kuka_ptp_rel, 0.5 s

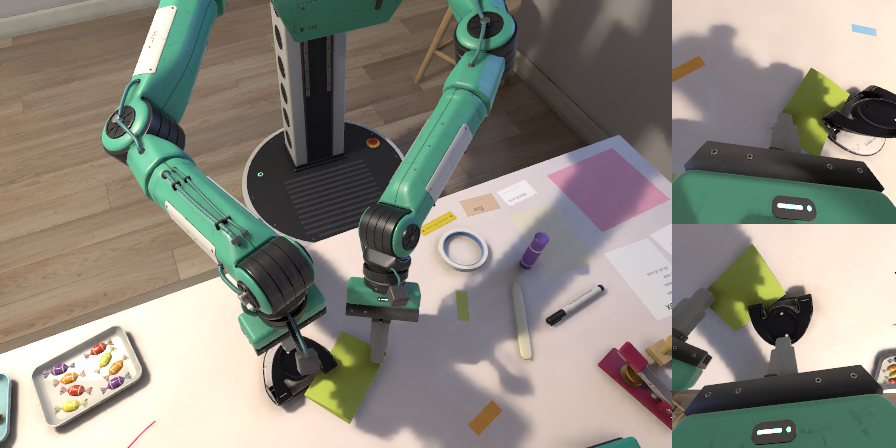R joints 70 33 -57 62 65 -101 8, 747 -340 90, -1 0 -100, 24 -97 0, 0. L joints 83 -15 -108 38 -106 42 -140, 795 -210 36, 55 -28 -78, -46 -89 -1, 0. Torso joints 528. Camera 1044 -384 808, -54 22 -81, 36 93 1

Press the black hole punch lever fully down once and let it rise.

R: PTP_REL {A1 1.62, A2 0.00, A3 0.60, A4 0.44, A5 0.34, A6 -2.16, A7 0.31}
R: GRIP(0.4)
L: PTP_REL {A1 2.09, A2 0.89, A3 0.62, A4 2.28, A5 0.49, A6 1.47, A7 0.65}
L: GRIP(0.1)
